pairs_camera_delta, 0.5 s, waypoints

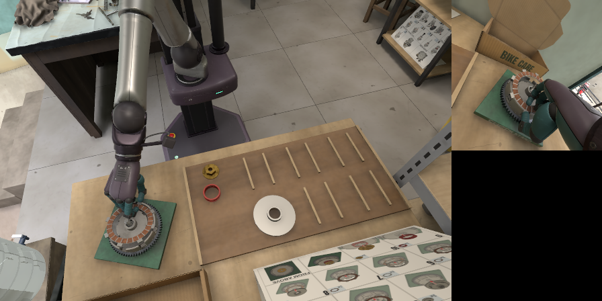R -229 148 687, 2 70 71, -19 70 -69, 6, tips 17 31 107, 18 60 108, 6 44 68, -10 41 60, -21 40 55. Camera 689, -6 -53 -84

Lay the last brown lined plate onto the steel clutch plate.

position x=-1 y=+0 z=-1 rotation rx=-3.3 ry=-0.8 rz=+0.7 grip=+5 thumb thumb_x=+0 thumb_y=-5 thumb_z=+1 index index_x=+0 index_y=+4 index_z=+0 middle middle_x=+0 middle_y=+0 middle_z=+0 ring ring_x=+0 ring_y=+0 ring_z=+0 little little_x=+0 little_y=+0 little_z=+0
